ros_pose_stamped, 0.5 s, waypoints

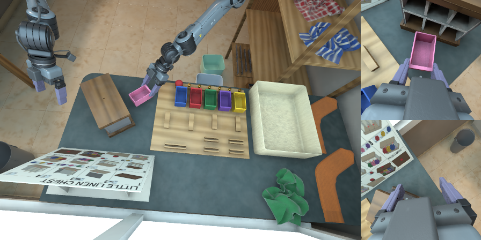R 385 -375 220, 36 -31 -88, -65 -76 0, 94. L 323 -26 70, 30 -57 -76, -89 -46 0, 57. Base. Camera 792 -10 796, -36 14 -92, 20 98 7
right_pose: {position: {x: 0.3850, y: -0.3748, z: 0.2196}, orientation: {x: 0.909, y: -0.336, z: 0.231, w: 0.085}}
right_gripper: {position: 0.0940}
left_pose: {position: {x: 0.3232, y: -0.0260, z: 0.0699}, orientation: {x: 0.801, y: -0.491, z: 0.294, w: 0.177}}
left_gripper: {position: 0.0566}
base: {forward: 0.0000, left: 0.0000, turn_left: 0.000}

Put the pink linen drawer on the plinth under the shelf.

right_pose: {position: {x: 0.3846, y: -0.3749, z: 0.2193}, orientation: {x: 0.909, y: -0.336, z: 0.231, w: 0.085}}
left_pose: {position: {x: 0.3327, y: -0.0628, z: 0.0618}, orientation: {x: 0.766, y: -0.544, z: 0.280, w: 0.200}}
left_gripper: {position: 0.0542}
base: {forward: 0.0001, left: 0.0002, turn_left: 0.000}
